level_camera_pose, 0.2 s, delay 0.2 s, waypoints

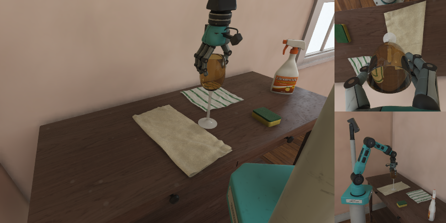R 136 188 563, -3 100 8, -90 1 -43, 71, tips 0 -45 122, 19 37 123, 0 41 123, -19 36 123. Camera 452, -2 52 85, 100 3 0
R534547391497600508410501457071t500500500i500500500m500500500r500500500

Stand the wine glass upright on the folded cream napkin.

R514547393496600507417500444056t500512500i500491499m500495500r500493499
